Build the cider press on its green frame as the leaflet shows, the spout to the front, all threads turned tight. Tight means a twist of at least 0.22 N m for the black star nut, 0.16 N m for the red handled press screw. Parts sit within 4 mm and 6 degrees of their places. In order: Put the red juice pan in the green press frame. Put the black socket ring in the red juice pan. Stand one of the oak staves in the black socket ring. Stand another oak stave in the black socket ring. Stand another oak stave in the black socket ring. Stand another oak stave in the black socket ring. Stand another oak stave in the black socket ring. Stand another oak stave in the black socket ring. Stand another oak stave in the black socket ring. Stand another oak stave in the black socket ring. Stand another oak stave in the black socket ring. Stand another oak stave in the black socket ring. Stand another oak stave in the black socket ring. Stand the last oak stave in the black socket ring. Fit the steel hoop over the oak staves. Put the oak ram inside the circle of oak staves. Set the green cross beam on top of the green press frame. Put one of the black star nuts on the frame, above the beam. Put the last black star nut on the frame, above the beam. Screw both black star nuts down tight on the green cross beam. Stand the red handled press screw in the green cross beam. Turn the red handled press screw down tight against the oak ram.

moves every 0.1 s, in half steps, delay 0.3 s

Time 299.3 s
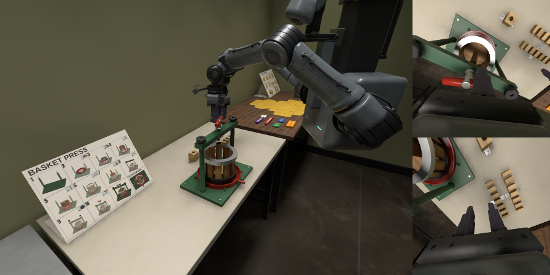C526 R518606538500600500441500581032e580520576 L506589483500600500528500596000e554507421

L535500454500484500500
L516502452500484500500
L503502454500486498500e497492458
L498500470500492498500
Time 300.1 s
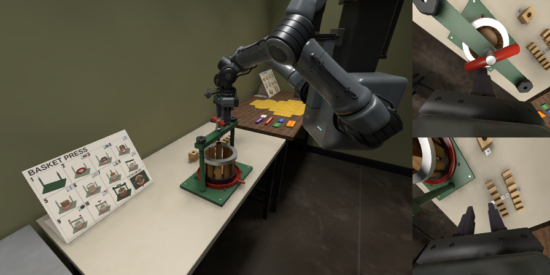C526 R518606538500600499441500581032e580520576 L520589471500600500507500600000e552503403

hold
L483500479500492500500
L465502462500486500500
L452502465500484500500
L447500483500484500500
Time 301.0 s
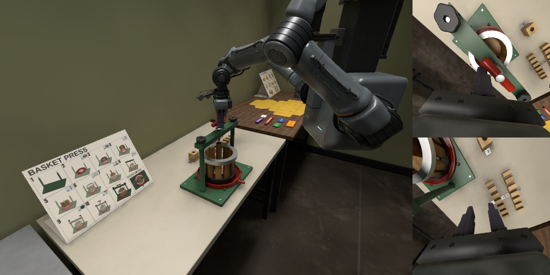C526 R518606538500600499441500581032e580520576 L511590465500600500496500600000e550505401

L494502548500484500500
L508502556500484500500
L523500552500484502500
L537502539500484502500
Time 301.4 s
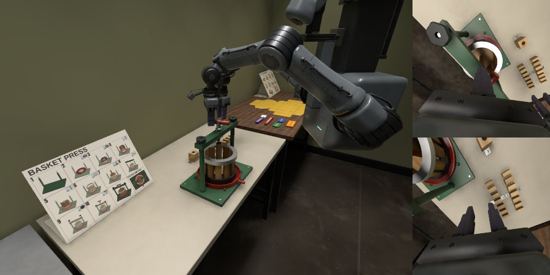C526 R518606538500600500441500581032e580520576 L501590472500600500483500599000e550509413

L552502522500484500500
L561502507500484500500
L555500490502484500500e499478459
L546500474502484500500e502474453
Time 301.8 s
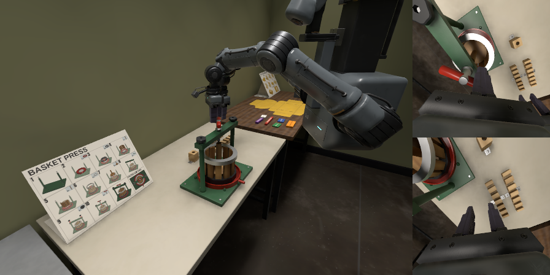C526 R518606538500600500441500581032e580520576 L506590482499600500471500596000e551512421

L532500460500484498500e497482449
L521500453500484498500e491490449
L505502448500484498500
L488502445500484500500
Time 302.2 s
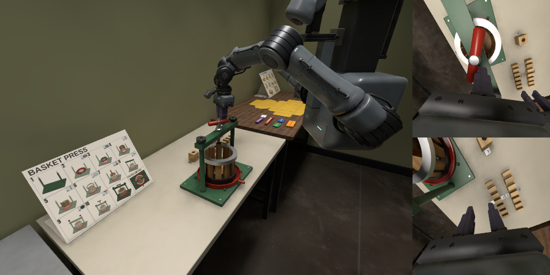C526 R518606538500600499441500581032e580520576 L517590481499600500460499591000e551508413

L471502451500484500500
L458500464500484500500
L443500483500486500500
L437500501498484500500
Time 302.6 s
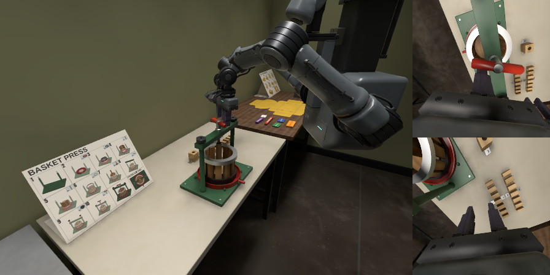C526 R518606538500600499441500581032e580520576 L519590472500600500450500587000e549507401

L448500517498484500500
L463502528500484500500
L475502544500484500500e513506561
L483500557500484502500e519504570
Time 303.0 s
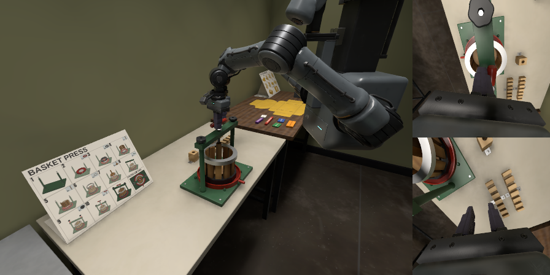C526 R518606538500600499441500581032e580520576 L507590466500600500439500579000e547509402

L500500557500484502500e514508556
L519502549500484500500
L539502539500486500500
L556500531500486500500
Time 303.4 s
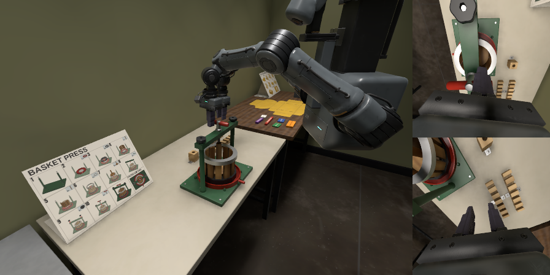C526 R518606538500600500441500581032e580520576 L501591474500600499429500571000e549511415

L556500513500484500500e503486483
L548500496500484500500e504480469
L542500477500484500500e497482456
L539502463500484500500e490488445
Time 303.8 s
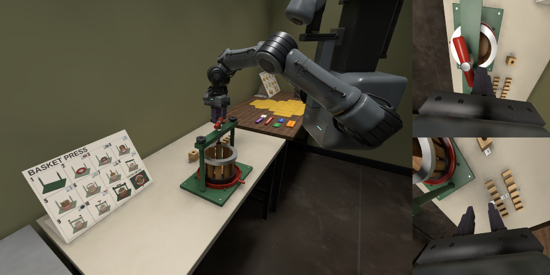C526 R518606538500600500441500581032e580520576 L507591483500600499423500563000e550512420

L527502453500484500500e489492441
L509502447500484498500e497488446
L490500445500484498500e505484454
L474500446500484498500e502490461
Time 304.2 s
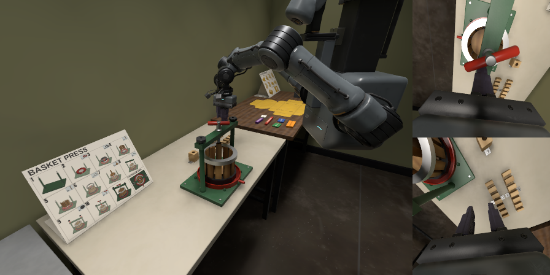C526 R518606538500600499441500581032e580520576 L518591481499600499415500553000e550508411

L465500460500484498500
L464496477500484500500
L479482488
L497466495
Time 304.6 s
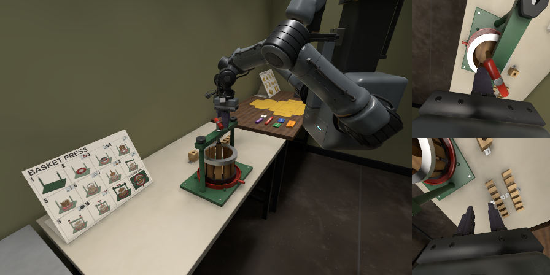C526 R518606538500600499441500581032e580520576 L517591468500600500409500541000e550506401

L504458499
L505462503500500500540
L498476519500500500540
L489492537500500500540
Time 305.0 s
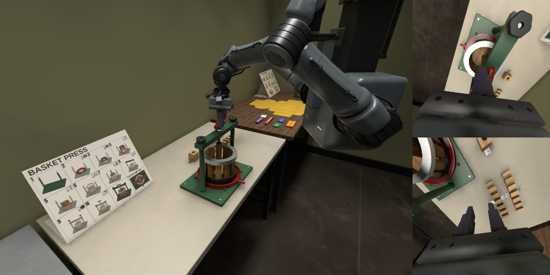C526 R518606538500600499441500581032e580520576 L513587464500600500406500535000e550505399

L487500546500500500540
L489502543500500500540
L493500526500500500533
hold
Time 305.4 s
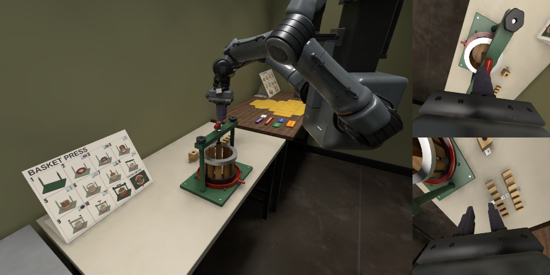C526 R518606538500600499441500581032e580520576 L512582468500600500406500535000e552503404

hold
hold
hold
hold
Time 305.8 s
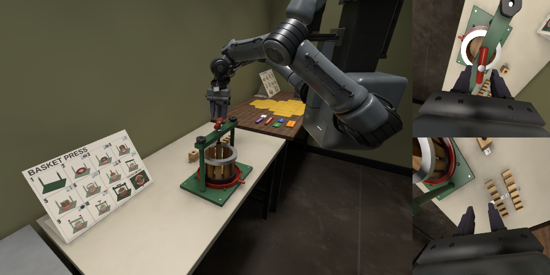C526 R518606538500600500441500581032e580520576 L511582474500600500406500535043e553505411

L498524500500496500500
L498546502500494500500
L500552502500496500500
L500546500e487516497
L500528500
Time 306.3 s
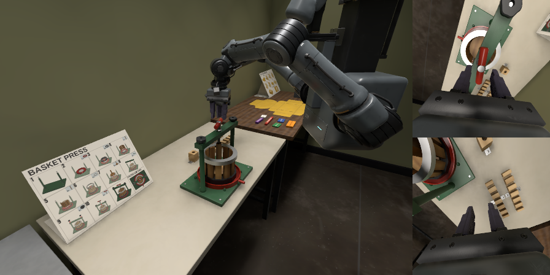C526 R518606538500600499441500581032e580520576 L510584474500600500406500533043e552506411

hold
L500500500
L500500500500500500497
hold
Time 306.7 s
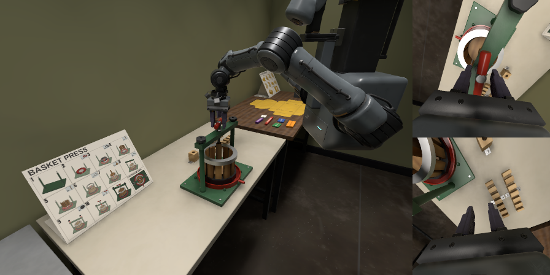C526 R518606538500600499441500581032e580520576 L511593475500600500405500532043e549509410

hold
hold
L500500500500500500497
hold
L500500500500500500497
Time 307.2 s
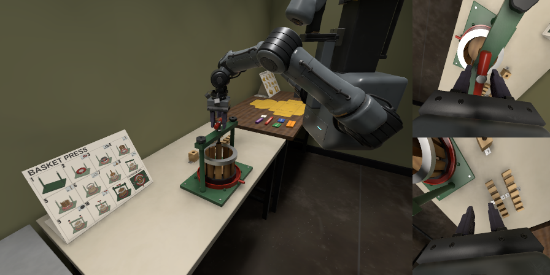C526 R518606538500600499441500581032e580520576 L511593475500600500405500532040e549509410

hold
L500500500500500500497
hold
L500500500500500500497
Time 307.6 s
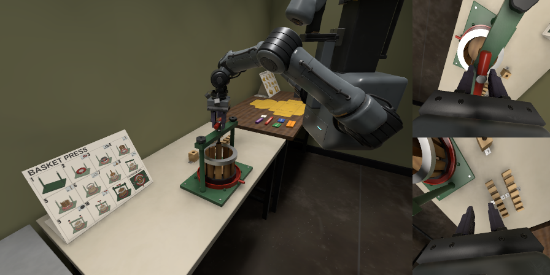C526 R518606538500600499441500581032e580520576 L511593475500600500405500532034e549509410

hold
L500500500500500500497
hold
L500500500500500500497
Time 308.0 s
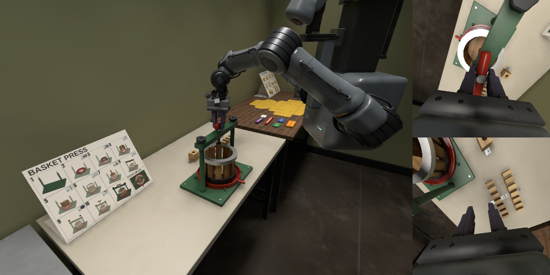C526 R518606538500600499441500581032e580520576 L511593475500600500405500532028e549509410

hold
L500500500500500500497
hold
L498500500500506500497
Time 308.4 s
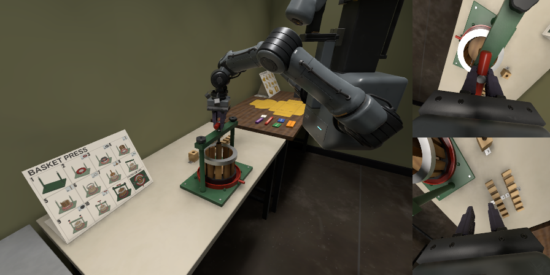C526 R518606538500600499441500581032e580520576 L511593475500600500405500532022e549509410

L498500500500538500500
L498500500500572500500
L498500500500586500500
L498500500500588500500
L498500500500572500500
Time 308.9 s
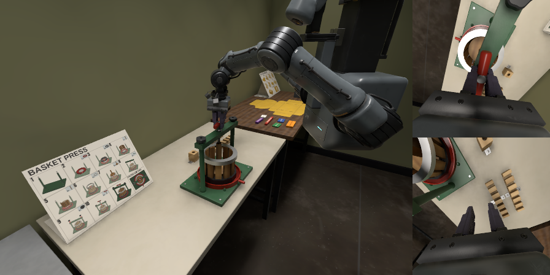C526 R518606538500600499441500581032e580520576 L511594475500600500407500537021e549509410

L496500501500556502500
L496500501500548502500e516484507
L496500501500544500500
L496498501500528500500
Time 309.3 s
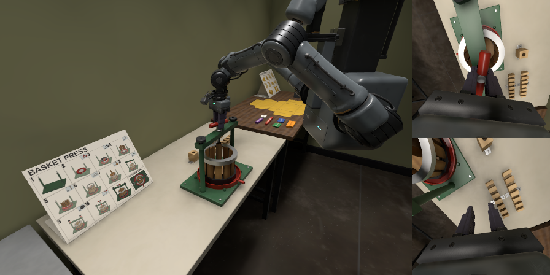C526 R518606538500600499441500581032e580520576 L511594475500600500450500587022e552505411

L496498501500512502500
hold
hold
L496498501500516502500
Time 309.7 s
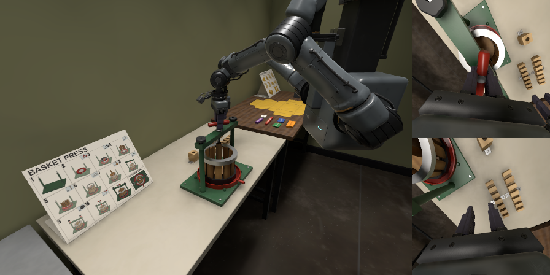C526 R518606538500600499441500581032e580520576 L511594474501600500476500597022e554503412

L496498501500528502500
L496498501500520500500
L497498503500510500500
hold
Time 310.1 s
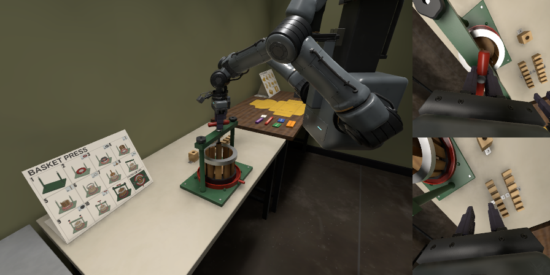C526 R518606538500600499441500581032e580520576 L511594474500600500481500598021e555503412

hold
L498498502500506502521
hold
hold
hold
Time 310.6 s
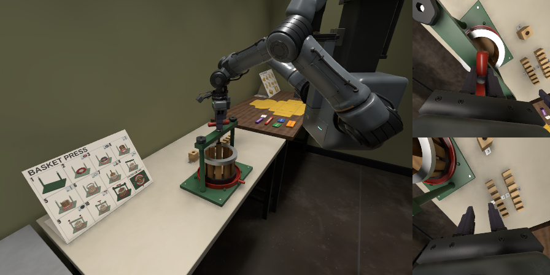C526 R518606538500600499441500581032e580520576 L511594474500600500488500599023e555502412

hold
hold
hold
L498500500
hold
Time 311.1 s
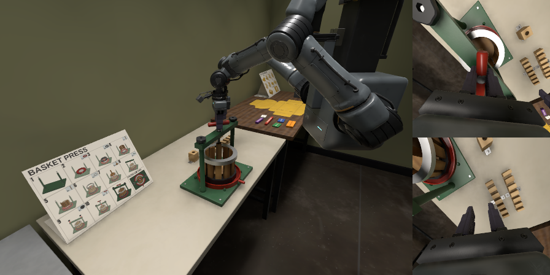C526 R518606538500600499441500581032e580520576 L511594474500600500488500599023e555502412

hold
L502484500
L500454500
L503428497500500500526
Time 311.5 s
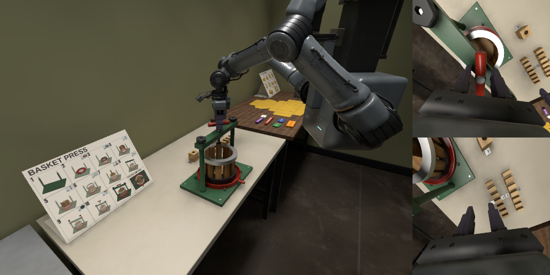C526 R518606538500600499441500581032e580520576 L510594475499600500490500600044e555502412

L513414493
L532424479
L559452461
L578476444
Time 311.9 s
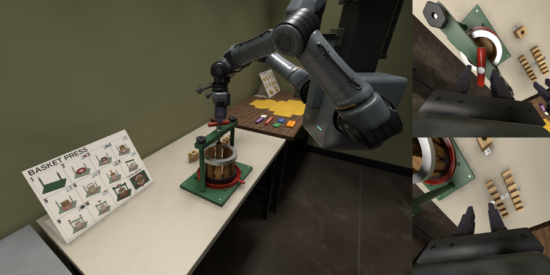C526 R518606538500600499441500581032e580520576 L511582474499600500490500600044e559499412

L586486441e527470415
L586492441e529476416
L586494443e528482418
L586494443
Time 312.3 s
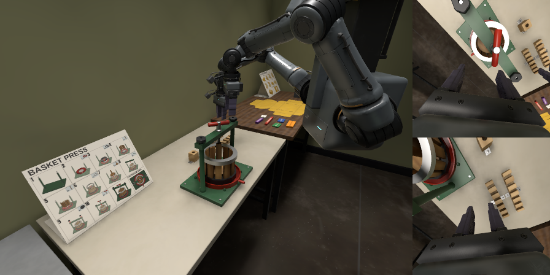C526 R518606538500600499441500581032e580520576 L525572465499600500491500600070e566490400

L586494443
L577494447
L563494458
L541498473
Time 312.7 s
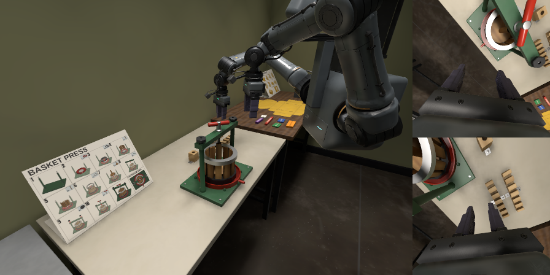C526 R518606538500600499441500581032e580520576 L544571452499600500491499600070e572486382

L518500488
hold
L500500500
hold
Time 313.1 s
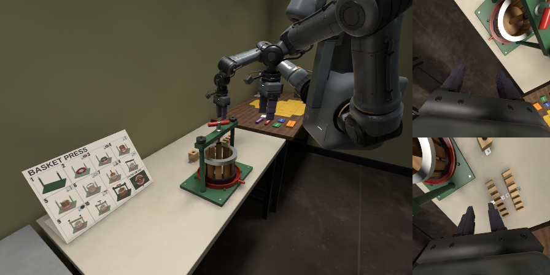C526 R518606538500600499441500581032e580520576 L555570444499600500491500600070e577486369

hold
hold
hold
hold
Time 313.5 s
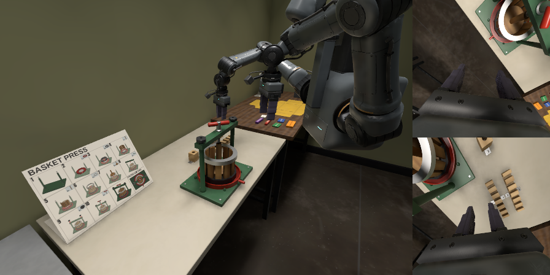C526 R518606538500600499441500581032e580520576 L555570444499600500491500600070e577486369

hold
hold
hold
hold
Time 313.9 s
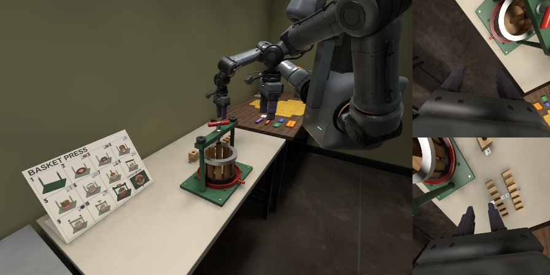C526 R518606538500600499441500581032e580520576 L555570444499600500491500600070e577486369

done
